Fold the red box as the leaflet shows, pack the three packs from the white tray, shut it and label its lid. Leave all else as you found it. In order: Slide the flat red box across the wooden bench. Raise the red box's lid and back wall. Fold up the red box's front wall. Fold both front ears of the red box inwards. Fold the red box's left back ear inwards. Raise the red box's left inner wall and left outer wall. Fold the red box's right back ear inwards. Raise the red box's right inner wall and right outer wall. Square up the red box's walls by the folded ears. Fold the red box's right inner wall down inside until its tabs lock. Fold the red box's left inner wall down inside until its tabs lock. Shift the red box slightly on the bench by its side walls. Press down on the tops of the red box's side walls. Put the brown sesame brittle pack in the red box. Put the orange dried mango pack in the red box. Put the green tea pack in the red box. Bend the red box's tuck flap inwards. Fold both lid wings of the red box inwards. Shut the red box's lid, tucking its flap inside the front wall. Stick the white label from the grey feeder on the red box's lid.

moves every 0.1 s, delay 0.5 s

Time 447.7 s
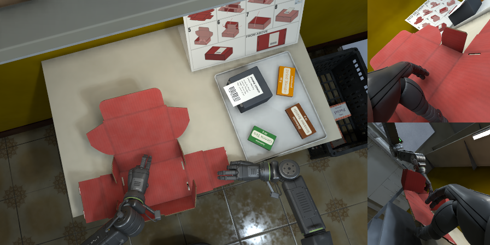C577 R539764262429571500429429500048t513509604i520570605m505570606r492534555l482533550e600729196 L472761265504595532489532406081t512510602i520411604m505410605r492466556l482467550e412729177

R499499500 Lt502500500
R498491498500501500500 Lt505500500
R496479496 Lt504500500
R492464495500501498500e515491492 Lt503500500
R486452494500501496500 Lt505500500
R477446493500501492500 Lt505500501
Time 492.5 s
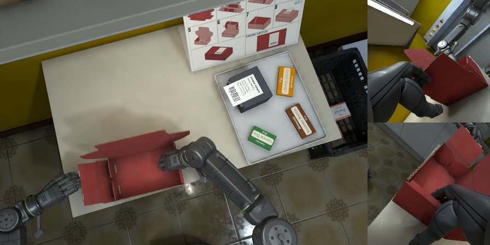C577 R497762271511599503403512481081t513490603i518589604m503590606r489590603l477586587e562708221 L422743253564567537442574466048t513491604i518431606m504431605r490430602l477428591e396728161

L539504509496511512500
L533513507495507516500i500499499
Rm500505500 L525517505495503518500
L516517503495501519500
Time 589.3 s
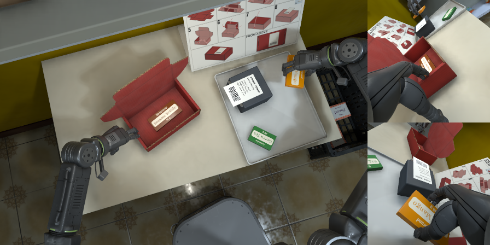C577 R595739345500600499401500514053t513507605i520572605m505572605r492535548l482535543e641691274 L455746287500600501423501437081t513510603i520411604m505410605r491466555l482467550e431701200

R436498481500512501500e484492512
R436497480500512501500e480491514 Lm500500501
R436497480500512501500
R436497481500511501500 Li499500500
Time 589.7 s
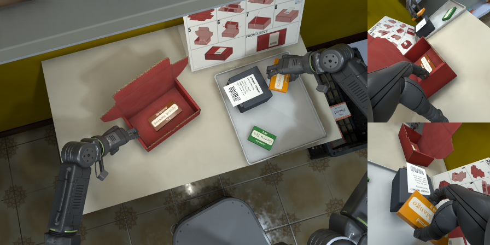C577 R578738340501600500403501526053t513507605i520572605m505572605r492535548l482535543e640690274 L455746287500600501423501437081t513510603i520411604m505410605r491466555l482467550e431702200

R436498481500512501500
R436498481500512500500
R436498481501512500500
R437498481501512500500e452487518
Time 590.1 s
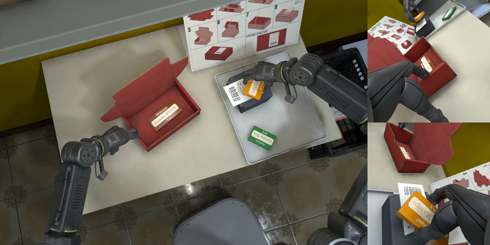C577 R557738334500600500408501538053t513507605i520572605m505572605r492535548l482535543e635687278 L455746287500600501423501437081t513510603i520411604m506410605r491466555l482467550e431701200

R437498481500512501500e449487516
R437497481500512501500
R437497481500512501500
R437498481501512501500 Lm500501500
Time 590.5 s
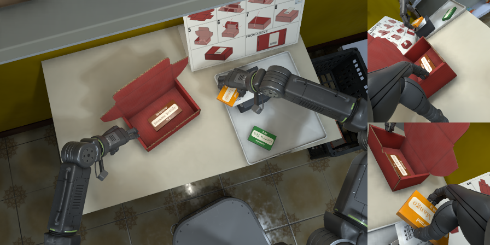C577 R537737329501600499414501550053t513507605i520572605m505572605r492535548l482535543e623684284 L455746287500600501423501437081t513510603i520410604m505410605r491466555l482467550e431701200

R437498481501512501500e437495505
R437499481501512501500e435496501
R440506482500511500500e436499497
R445516484500510500500
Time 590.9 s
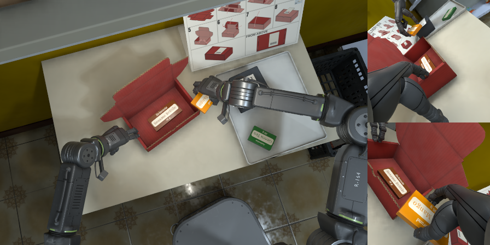C577 R516737323501600499421501561053t513507605i520572605m505572605r492535548l482535543e606680289 L455746287500600501423501437081t513510603i520410604m505410605r491466555l482467550e431701200

R460533488500508500500 Li501501500
R476547493
R490552496
R497548498 Lm499502501
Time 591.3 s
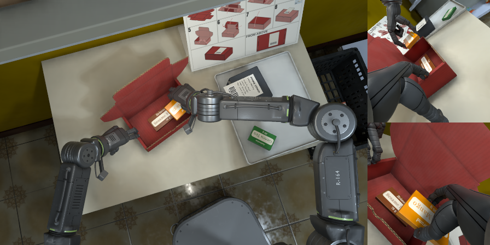C577 R496737317500600500430500571053t513507605i520572605m505572605r492535548l482535543e586679290 L454746287500600501423501437081t513510603i520410604m505410605r491466555l482467550e431701200

R501536499e493521500
R501524500e495512498 Li500501501
R501513500 Li500500501m500502501
R501508500
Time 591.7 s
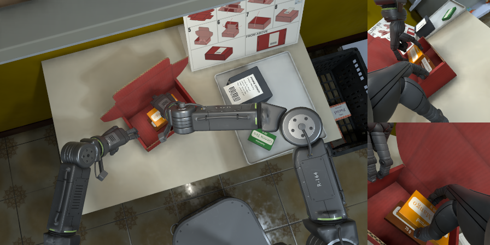C577 R485747314501600499435501576053t513507605i520572605m505572605r492535548l482535543e575683289 L454746287500600501423501437081t513510603i520411604m506410605r491466555l482467550e431701200

R501503500
hold
Li499499500m500502501
hold
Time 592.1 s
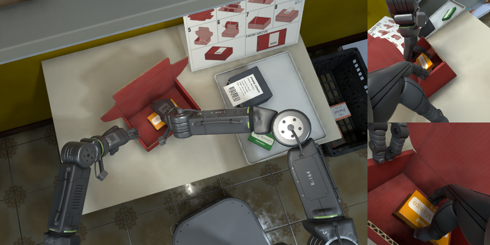C577 R484759313500600500435501576053t513507605i520572605m505572605r492535548l482535543e572690288 L454746287500600501422501437081t513510603i520411604m505410605r491466555l482467550e431701200

Li499499499
Li500499500
Rt501512499i500494500m500494499
Rt499500500i500499500m500499500 Lm500503501
Rt500499500i500501500m500501500
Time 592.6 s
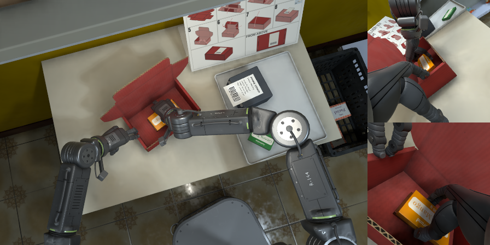C577 R484760313500600500435500576053t513506605i520572605m505572605r492535548l482535543e571691288 L454746287500600501423501437081t513510603i520411604m505410605r491466555l482467550e431702200

Rt500499500i500502500m500502500
Rt500499500i500502500m500502500
Rt500498500i500503500m500503500
Rt500493500i500507500m500507500r500499502l501498502
Rr500497503l500499502
Rr500499505l500498505
Rt500499500l500500503
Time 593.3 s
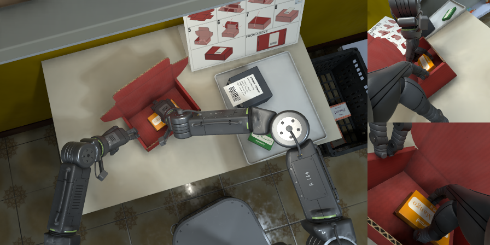C577 R484761314500600500435500576057t513504604i520574605m505574605r492535548l482535543e571691288 L454746287500600501422501437081t513510603i520410604m505410605r491466555l482467550e431702200

R501491499r500500502l500500502
R501476499r500500502l500500501
R501459500l500500501 Lm500503500
R501445500r500500502
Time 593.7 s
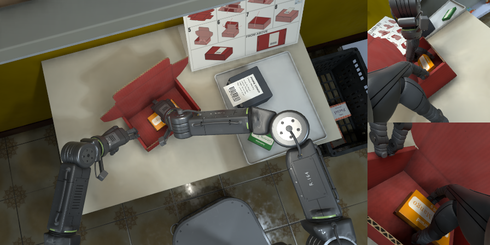C577 R484761313500600500435500576071t513497604i520581605m505580605r492533551l482534545e571691288 L454746287500600501422501437081t513510603i520410604m505410605r491466555l482467550e431702200

R506441498500499500500l501500501e512468499
R515441495500498500500l501500501 Lm500502501
R529453492500496500500r500500501 Li500501500
R544470489500494500500l500500501
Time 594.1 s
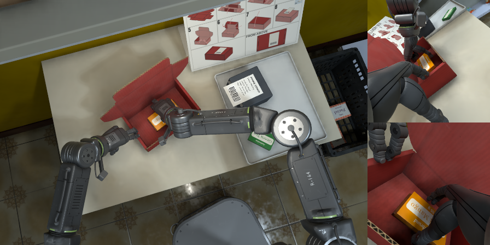C577 R485757314500600500435500576071t513497604i520581605m505581605r492534553l481533547e572690288 L454746287500600501422501437081t513510603i520410604m505410605r491466555l482467550e431702200

R556486487500493500500
R562496485499492500500e564496500
R564500484499492500500e566499496
R565503484499491499500e565503492
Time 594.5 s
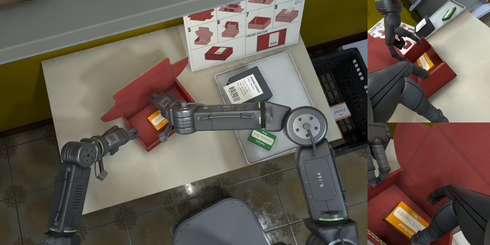C577 R488736313500600500434500575071t513498605i520581605m505581605r492534555l482533549e579678289 L454746287500600501422501437081t513510603i520410604m505410605r491466555l482467550e431702200

R565503484499491499500e566506487
R565504484499491499500e567507482
R564504484499492499500
R564503483499492499500
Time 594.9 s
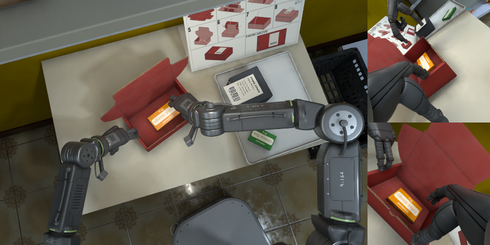C577 R504733309499600501429499570071t513498605i520581605m505581605r492534556l482533549e594676289 L455746287500600501423501437081t513510603i520411604m505410605r491466555l482467550e431702200

R564503483499491499500
R564503484500491499500
R564503484500491499500
R564504484499491499500
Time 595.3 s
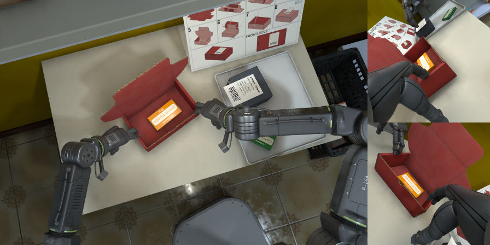C577 R528734304499600501421499562071t513498605i520581605m505581605r492534556l482533549e621678284 L455746287500600501423501437081t513510603i520411604m505411605r491466555l482467550e431702200

R563503484499492500500
R560503484499492500500
R548502487500493500500
R530502491
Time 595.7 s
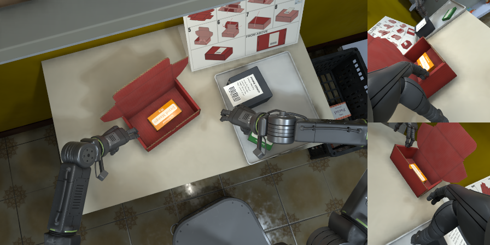C577 R548735299500600501416499554071t513498605i520581605m505581605r492534556l482533549e642684272 L455746287500600501423501437081t513510603i520411604m505411605r491466555l482467550e431702200

R514501496499498499500
hold
R501500499 Lm500501501
hold
